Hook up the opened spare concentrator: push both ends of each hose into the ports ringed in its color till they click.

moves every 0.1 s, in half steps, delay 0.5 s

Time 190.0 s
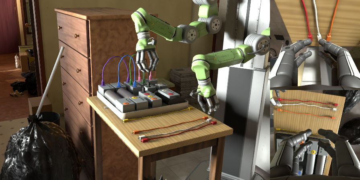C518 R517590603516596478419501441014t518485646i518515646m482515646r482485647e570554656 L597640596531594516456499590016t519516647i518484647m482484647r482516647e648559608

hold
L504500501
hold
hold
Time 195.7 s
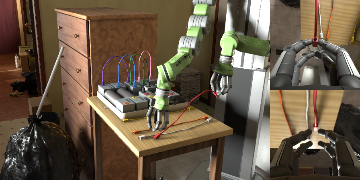C518 R523644553484598492546501411014t518485646i518515646m482515646r482485647e570564624 L604616595488599494453500588010t518513647i518487646m482493645r482506644e686562618

R508522503500498500500
R509518505
R508512503
hold
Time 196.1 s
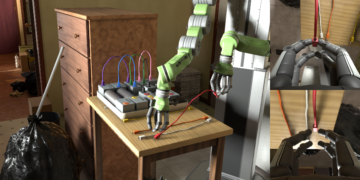C518 R524645553484598492547500412014t518485646i518515646m482515646r482485647e570564624 L604616595488599494453500588009t518512647i518487647m482494644r482506644e686562618

hold
hold
hold
Rt500502500i500498500m500498500r500503500
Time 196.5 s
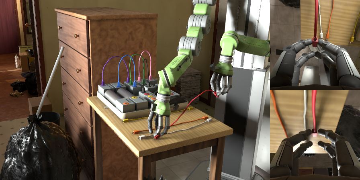C518 R525650553484598491548500412014t518485646i518515646m482515646r482485647e570565624 L604616595488599494453500588009t518512647i518487647m482494644r482506644e686562618

Rt500505500i500495500m500496500r500505500
Rm500496500r500506500
Rt500505500i500495500m500496500r500506500
Rt500501500i500499500m500496500r500506500
Rt500499500m500496500r500505500
Ri500500499m500495500
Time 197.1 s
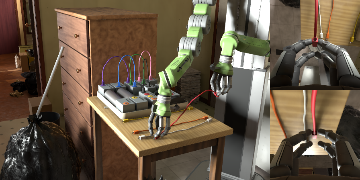C518 R525651553484598491548500412014t518485646i518515646m482515646r482486647e570565624 L604616595488599494453500588009t518512647i518487647m482494644r482506644e686562618

Rm500495500
Rt500505498i500493497m500495497r500507496
Rt500511495i500485494m500487493r500515492
R500494503t500510496i500487495m500489494r500514493 L502502501
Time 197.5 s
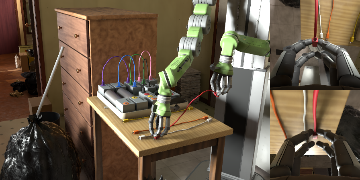C518 R525651553484598491548500412006t518490647i518512647m482510646r482492647e570565624 L604616595488599494453500588009t518512647i518487647m482494644r482506644e686562618

R498476509501502498500 L500516503502500497500
R494454513502504494500i500488495 L500536503503502492500
R492428519505508491500t500509496i500487494m500487494r500514493 L499558502506502487500
R489410524506510489500t500511495i500484493m500485492r500517491 L497572500508502483500
